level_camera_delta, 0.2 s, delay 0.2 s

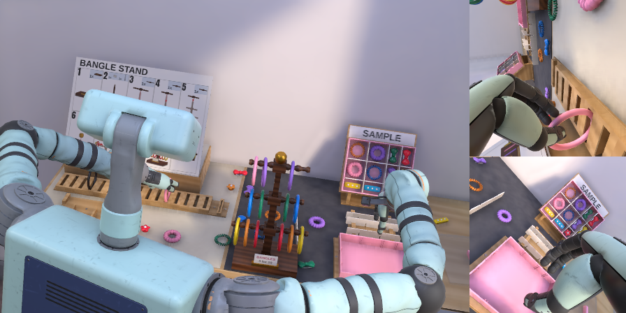R 432 867 1117, 0 100 0, 14 0 99, 38, tips 12 14 104, 18 65 106, 3 65 105. L -110 1003 1388, 19 70 69, -98 6 20, 12, tips 13 -27 104, 18 -51 105, 4 -51 105. Base. Camera 1801, 5 53 84, 100 -9 0

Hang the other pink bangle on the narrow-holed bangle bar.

R500500500500500500501t500500500i500500500m500500500 L500500500500500500491t500496500i500504500m500504500 B500500500
